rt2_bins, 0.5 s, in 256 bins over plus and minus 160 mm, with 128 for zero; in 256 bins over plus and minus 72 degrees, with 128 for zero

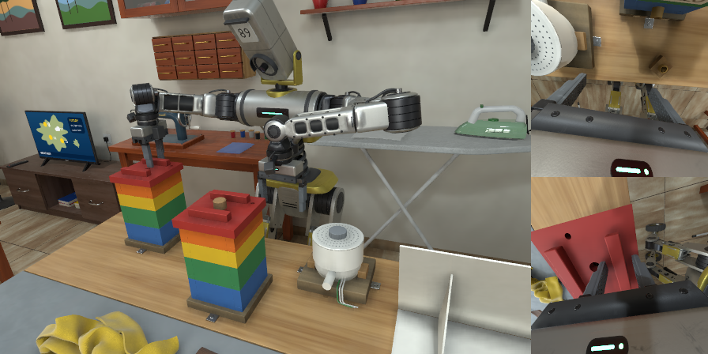R 364 -292 254, 0 0 -100, -99 -10 0, 44. L 330 140 172, 0 0 -100, -5 -100 0, 110. Base. Camera 1100 568 607, -79 -49 -38, -50 86 -7

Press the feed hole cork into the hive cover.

0 128 130 149 128 128 130 154 121 145 137 128 128 128 0 128 128 128
